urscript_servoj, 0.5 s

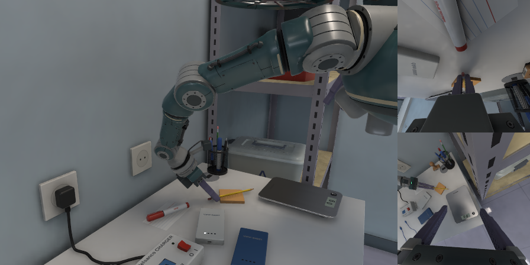R joints 75 36 -61 119 -98 89 59, 326 -38 293, 18 38 -90, 37 -88 -30, 80. L joints 52 62 -110 55 -12 50 -128, 298 322 19, 22 -60 -77, 94 34 0, 6. Torso joints 595. Camera -449 452 434, 96 -10 -28, -10 -99 2
servoj([1.3046, 0.6275, -1.0631, 2.0833, -1.7094, 1.5518, 1.0259]) # right
rq_move(0) # right
servoj([0.9116, 1.0851, -1.9217, 0.9515, -0.2037, 0.8644, -2.2387]) # left
rq_move(236) # left
set_torso([0.595])

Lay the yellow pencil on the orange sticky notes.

servoj([0.9147, 1.0868, -1.9249, 0.9568, -0.2088, 0.8568, -2.2331]) # left
rq_move(179) # left
